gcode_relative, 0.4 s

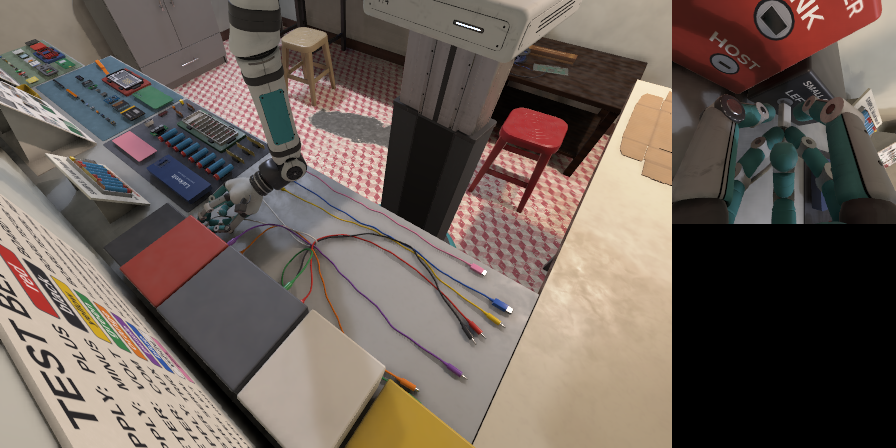R 620 -191 43, 84 -33 -42, -34 -94 7, 23, tips 0 -29 146, 28 -9 147, 4 7 147, 12 -17 93, -8 -2 146. Base. Camera 717 393 669, -40 -44 -80, -72 70 -3

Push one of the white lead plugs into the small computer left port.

G91 G1 X1.9 Y0.4 Z-0.7 A0.2 B-0.2 C0.1 S22.4
M100 (middle) 1.4 0.0 -1.1
